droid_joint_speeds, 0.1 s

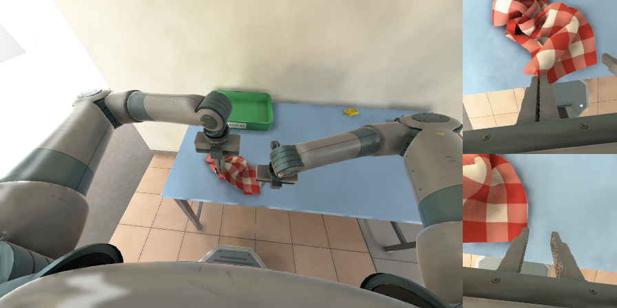R joints 80 33 -105 136 57 -86 108, 434 -120 58, 21 -1 -98, -1 -100 1, 39. L joints 80 27 -82 130 83 -99 101, 435 73 164, 3 0 -100, -2 -100 0, 2. Torso joints 731. Base. Head 5 52. Camera 130 6 649, 61 5 -79, 9 -100 0

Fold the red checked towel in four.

[0.04, 0.00, 0.03, 0.03, 0.06, -0.02, 0.01, 0.69, 0.56, 0.04, 0.06, -0.23, 0.77, 0.13, -0.14, 1.00, -0.023, 0.000, 0.000, 0.00, 0.00, 0.00]
